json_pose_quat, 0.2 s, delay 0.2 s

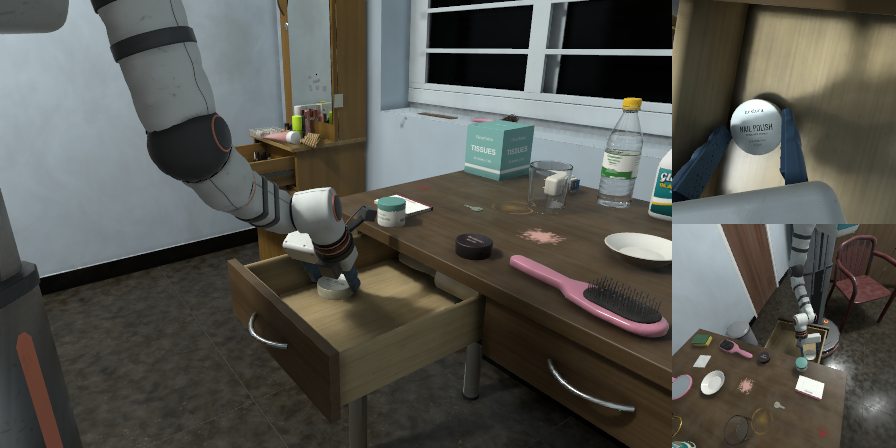R 367 -355 651, 49 -16 -86, -31 -95 0, 76. Camera -427 -505 1079, 91 20 -36, 21 -98 -2
{"arm": {"position": [0.367, -0.355, 0.651], "rotation": [0.042, 0.952, -0.152, 0.264], "gripper": 0.076}}

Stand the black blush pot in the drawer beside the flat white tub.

{"arm": {"position": [0.361, -0.373, 0.721], "rotation": [0.046, 0.949, -0.168, 0.263], "gripper": 0.073}}
